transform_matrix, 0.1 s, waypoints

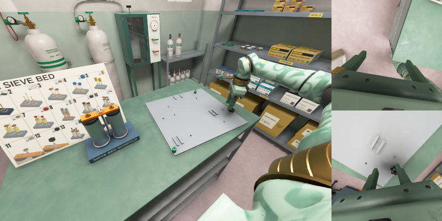R 393 -615 72, 3 3 -100, 65 -76 -1, 48. L 409 406 232, 0 0 -100, 0 -100 0, 110. Base. Head -34 40. Camera 162 -48 460, 63 -43 -65, -56 -83 0
right matrix: 0.760 0.650 0.029 0.393 0.649 -0.760 0.033 -0.615 0.043 -0.007 -0.999 0.072; gripper: 0.048
left matrix: 1.000 0.001 -0.001 0.409 0.001 -1.000 -0.001 0.406 -0.001 0.001 -1.000 0.232; gripper: 0.110
base: 0.000 0.000 0.000
head: -0.598 0.701

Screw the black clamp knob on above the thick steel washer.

right matrix: 0.771 0.637 0.002 0.383 0.637 -0.771 0.003 -0.653 0.003 -0.001 -1.000 0.063
left matrix: 1.000 0.001 -0.001 0.409 0.001 -1.000 0.000 0.407 -0.001 0.000 -1.000 0.232
head: -0.596 0.701
